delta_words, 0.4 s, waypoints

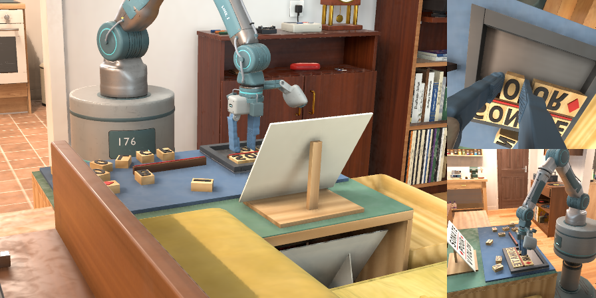R 80 475 1669, 0 100 0, 90 0 44, 33. Base. Camera 515, 1 28 96, 100 -2 0

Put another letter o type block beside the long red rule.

R right 1 down 2 away 1 tipaway 0 open 15 B500500500
